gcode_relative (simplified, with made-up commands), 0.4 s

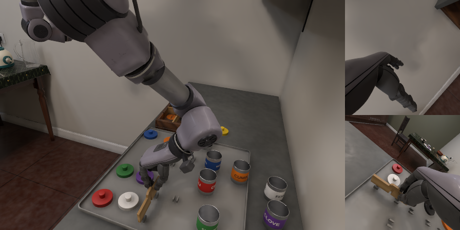R 36 -462 57, 0 0 -100, -48 88 0, 0, tips 14 41 124, 21 56 126, 5 55 125, -11 40 62, -27 38 56. L 454 349 131, 1 45 -89, -96 -25 -14, 96, tips 15 12 123, 26 -105 124, 5 -106 125, -16 -106 122, -40 -102 103. Base. Camera -246 -786 503, 64 61 -47, 71 -70 5

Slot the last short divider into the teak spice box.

T1 G91 G1 X22.2 Y15.4 Z52.2 A0.3 B-0.1 C-5.7 S0.2
T1 M100 (ring) -0.1 0.0 -2.9
T1 M100 (little) -0.1 1.0 -3.1
